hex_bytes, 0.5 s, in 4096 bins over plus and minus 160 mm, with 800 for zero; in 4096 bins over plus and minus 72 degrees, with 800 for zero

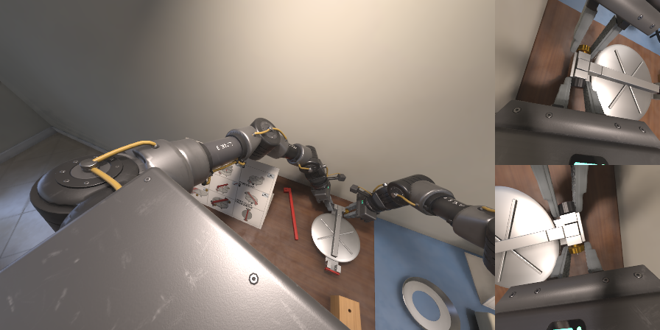R 444 702 289, -23 97 13, 41 -2 91, 27. L 373 699 321, 50 77 -40, -40 -21 -89, 25. Base. Camera 749, 0 78 62, 100 0 0

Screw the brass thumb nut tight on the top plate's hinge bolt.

8137C67BC7A18007E79E7800800800800800800FFF800800800
